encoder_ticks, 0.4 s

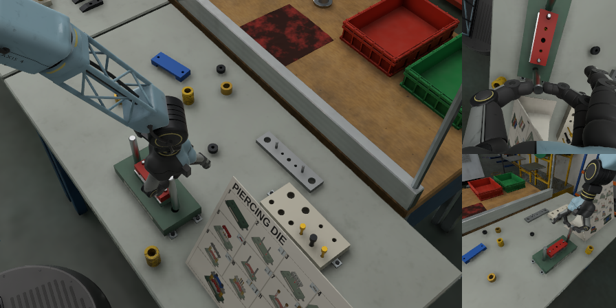R joints 33 29 20 123 0 31 -37, 576 -96 1019, 1 17 -99, 93 37 8, 14, tips 0 -21 158, 30 94 176, 0 16 160, -30 94 176. Torso joints 607. Base. Camera 389 -820 2118, 26 54 -80, 90 -43 0
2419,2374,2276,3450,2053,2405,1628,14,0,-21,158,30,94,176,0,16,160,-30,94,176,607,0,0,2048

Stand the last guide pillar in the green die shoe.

2416,2375,2275,3452,2052,2401,1630,0,0,-14,154,30,94,176,0,3,153,-30,94,176,607,0,0,2048
